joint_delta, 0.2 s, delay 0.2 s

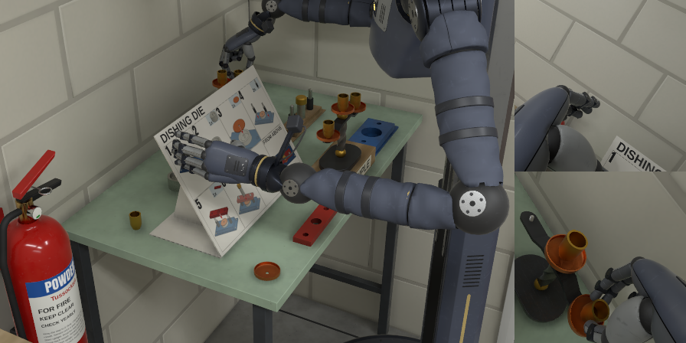R joints -20 40 29 92 56 -56 -20, 392 -561 141, 0 0 -100, 100 -8 0, 24, tips 15 27 124, 24 66 125, 6 67 125, -10 40 66, -21 39 59. L joints -9 42 -23 113 19 7 82, 476 132 303, 36 -91 -18, -90 -29 -32, 96, tips 15 12 123, 21 -106 124, 4 -106 125, -13 -107 122, -28 -104 102. Torso joints 943. Base. Camera 447 1398 989, -4 -86 -51, -100 6 -2

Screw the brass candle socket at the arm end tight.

R501500501498502500499497t499498500i500495501m500495500r500500501l500500500 L499500500500500500500500 B500500500
